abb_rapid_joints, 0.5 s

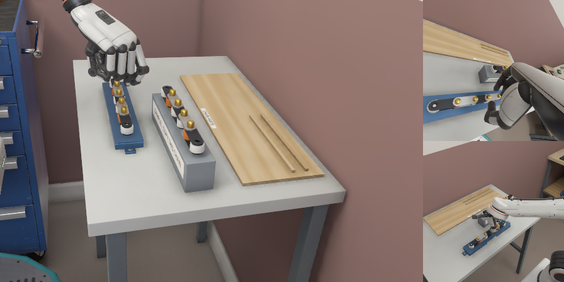R joints -26 -18 128 -57 69 60, 470 83 942, -1 0 -100, 81 -59 -1, 19, tips 24 38 155, 24 95 156, 9 62 101, -14 56 92, -30 55 83. Torso joints 364. Base. Camera 373 -928 1392, 28 81 -51, 96 -28 8
MoveAbsJ [-26.1,-18.4,127.5,-57.2,68.9,60.1], vmax, fine, tool0;
g_MoveTo 19.0;
Set_thumb [23.5,38.1,154.6];
Set_index [24.2,94.7,156.1];
Set_middle [9.2,62.0,100.8];
Set_ring [-13.7,56.3,92.1];
Set_little [-30.0,54.9,83.3];
Set_torso [363.6];
Set_base [0.0,0.0,0.0];

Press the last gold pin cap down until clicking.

MoveAbsJ [-8.7,-29.8,131.6,-29.8,51.1,13.7], vmax, fine, tool0;
g_MoveTo 20.0;
Set_thumb [23.4,37.5,154.5];
Set_index [24.0,95.9,156.3];
Set_middle [8.3,62.0,105.7];
Set_ring [-13.7,57.5,93.9];
Set_little [-30.1,55.5,84.1];
Set_base [0.1,0.2,0.0];
